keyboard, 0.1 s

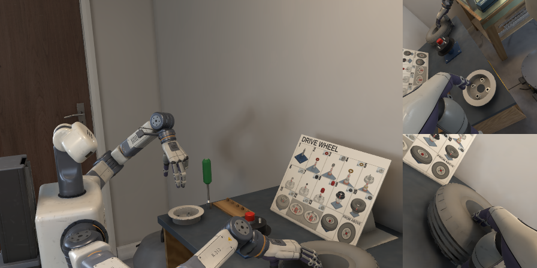R 208 681 1181, 34 94 7, 92 -35 19, 96, tips 15 -12 123, 21 106 124, 4 106 126, -12 106 122, -28 104 102. L -140 590 1754, -5 100 7, -51 -8 86, 96, tips 15 12 123, 24 -106 124, 6 -106 126, -10 -40 66, -22 -39 60. Base. Camera 1562, -1 24 97, 100 6 0

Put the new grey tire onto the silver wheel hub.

R> x17 thumb 0 9 1 index 0 -8 1 middle 0 -6 0 ring 0 -6 0 little 0 -5 2
